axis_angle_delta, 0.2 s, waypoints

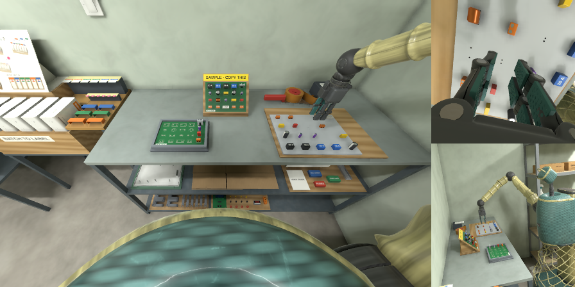R 662 -537 104, 0 0 -100, -100 8 0, 30. Base. Camera 128 -7 554, 65 -5 -76, -7 -100 0

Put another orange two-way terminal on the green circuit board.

position: -0.4 -5.5 -1.0; rotation: -0.69 0.11 -0.71 0.4
base: 0.0 0.0 0.0
